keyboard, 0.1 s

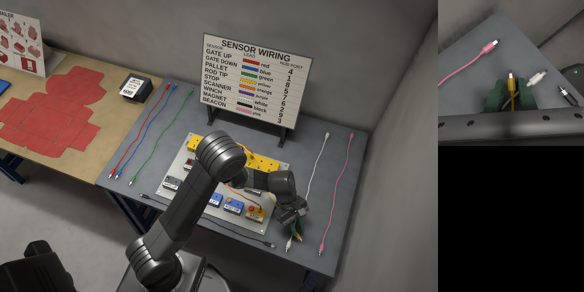R 207 1241 432, 28 85 -45, -85 0 -53, 23. Base. Camera 2116, -5 84 54, 100 6 0

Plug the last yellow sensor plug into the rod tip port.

> d1 f6 s1
